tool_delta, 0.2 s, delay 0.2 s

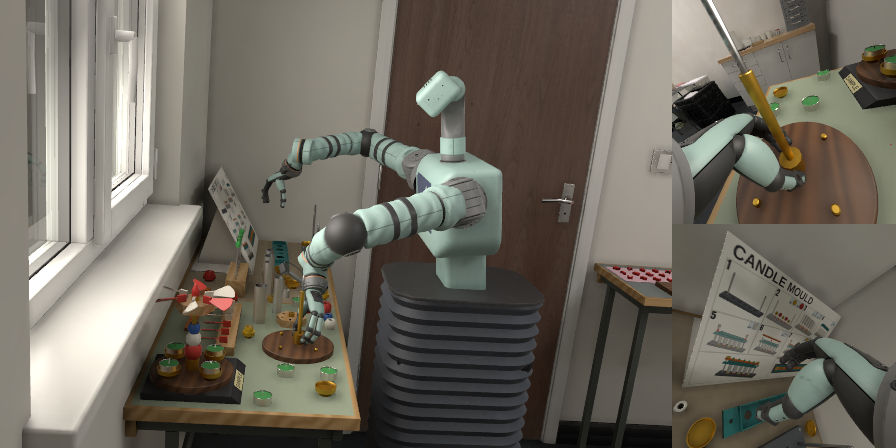R -154 467 2169, 0 100 0, -75 0 66, 60, tips 13 3 105, 20 76 105, 5 76 105. L -26 655 1559, -36 91 -23, -53 0 85, 36, tips 12 -15 104, 20 -64 105, 5 -64 105. Base. Camera 689, 2 23 97, 100 -9 0

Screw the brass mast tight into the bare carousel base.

R500500500500500500501t500500500i500500500m500500500 L500502499536500422500t500500500 B500500500
